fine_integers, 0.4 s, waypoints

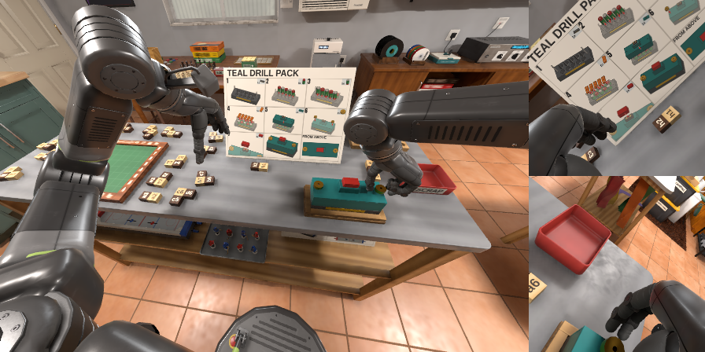R 489 -153 56, 1 1 -100, 17 -98 -1, 32, tips 15 23 124, 24 70 125, 6 70 125, -10 40 66, -22 39 59. L 421 256 167, -1 0 -100, -100 0 1, 96, tips 15 12 123, 21 -106 124, 4 -106 125, -13 -107 122, -28 -104 102. Base. Head 18 40. Camera 137 28 412, 64 24 -73, 31 -95 -4
48922,-15276,5641,-31230,-2727,-89,3199,1487,2339,12422,2384,7029,12544,632,7047,12492,-964,4042,6624,-2154,3935,5918,42057,25584,16669,22202,-22164,-64,9600,1506,1203,12307,2110,-10570,12422,400,-10625,12529,-1253,-10688,12155,-2815,-10440,10220,0,0,0,3144,6998

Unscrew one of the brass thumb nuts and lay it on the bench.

48911,-15253,5842,-31137,4122,-44,3231,1500,2333,12424,2385,7023,12545,633,7052,12489,-965,4044,6637,-2140,3936,5922,42031,25568,16714,22202,-22167,-54,9600,1501,1198,12309,2111,-10565,12424,400,-10619,12530,-1256,-10691,12154,-2816,-10436,10223,0,5,0,3138,6996
